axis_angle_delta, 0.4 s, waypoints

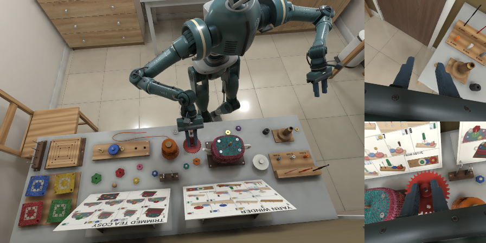R 441 -425 242, 67 -21 -71, -29 -96 1, 21. L 485 294 230, 71 1 -71, 1 -100 0, 40. Base. Camera 690 -575 1052, -41 17 -90, 43 90 -2

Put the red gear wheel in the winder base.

right position: -6.5 -13.4 -2.8; rotation: 0.00 0.00 -1.00 17.7; gripper: 0.0
left position: 0.0 0.0 0.0
